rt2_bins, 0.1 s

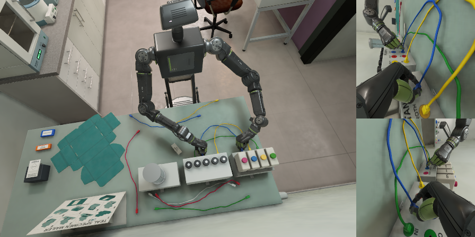R 609 49 53, 68 1 -73, -1 100 1, 1, tips 16 36 124, 16 59 125, 7 45 62, -10 43 56, -22 42 50. L 613 315 54, 67 -4 -74, 9 100 2, 1, tips 16 -36 123, 16 -59 124, 7 -45 63, -10 -43 56, -22 -42 51. Base. Camera 845 -65 1175, -42 -1 -91, 14 99 -7

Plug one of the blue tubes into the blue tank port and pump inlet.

0 129 128 128 128 128 128 255 128 128 128 128 128 128 128 128 128 128 128 128 128 128 128 130 128 128 128 128 128 255 128 127 127 128 129 128 128 128 128 128 128 128 128 128 128 128 128 128
